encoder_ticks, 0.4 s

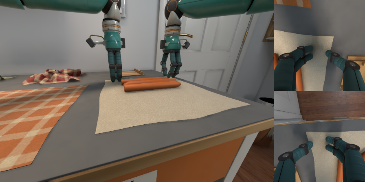R joints 105 68 -65 88 92 -94 -138, 578 -248 199, -2 0 -100, -100 -5 2, 30, tips 0 -24 145, 12 23 146, -12 23 146. L joints 115 31 -66 73 -94 97 70, 563 -18 198, -2 -1 -100, 100 6 -2, 30, tips 0 24 146, 12 -23 146, -12 -23 147. Torso joints 336. Base. Head -12 20. Camera 180 -19 275, 92 -20 -34, -21 -98 0
3239,2818,1314,3051,3092,979,477,30,0,-24,145,12,23,146,-12,23,146,3352,2406,1297,2883,979,3149,2839,30,0,24,146,12,-23,146,-12,-23,147,336,0,0,2048,1910,2277

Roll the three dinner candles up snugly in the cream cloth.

3234,2816,1312,3051,3088,984,476,30,0,-25,146,12,24,147,-12,23,147,3348,2405,1295,2883,976,3145,2839,30,0,24,146,12,-23,146,-12,-23,146,336,0,0,2048,1912,2277
